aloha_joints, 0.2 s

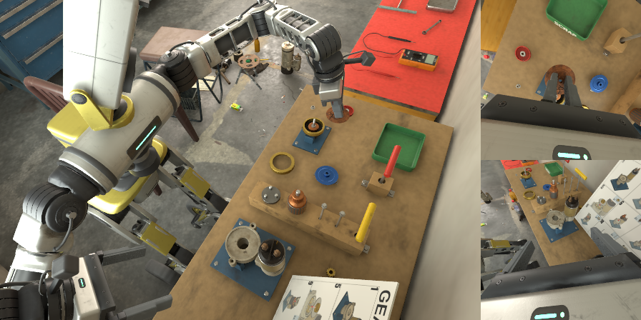R joints 11 64 38 135 -65 88 -22, 313 -243 216, 47 67 -58, 88 -40 25, 110. L joints 101 65 -83 105 -95 95 53, 475 328 124, 29 7 -95, 24 -97 0, 15. Torso joints 282. Base. Camera 559 -257 731, -34 46 -82, 88 46 -11
[1.757, 1.127, -1.446, 1.826, -1.666, 1.650, 0.919, 0.13, 0.200, 1.124, 0.667, 2.359, -1.136, 1.540, -0.381, 1.00, 0.282, 0.000, 0.000, 0.000]

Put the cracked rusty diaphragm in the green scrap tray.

[1.745, 1.002, -1.466, 1.551, -1.705, 1.603, 0.778, 0.09, 0.201, 1.125, 0.667, 2.359, -1.135, 1.540, -0.382, 1.00, 0.282, 0.000, 0.000, 0.000]
